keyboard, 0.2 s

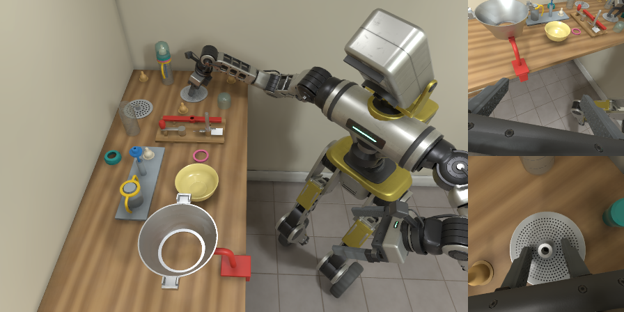R -165 875 1099, -36 91 18, 44 0 90, 46. L 258 645 327, -68 62 39, 56 10 82, 110. Camera 896, 1 77 64, 100 -1 0

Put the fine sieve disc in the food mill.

R> x40
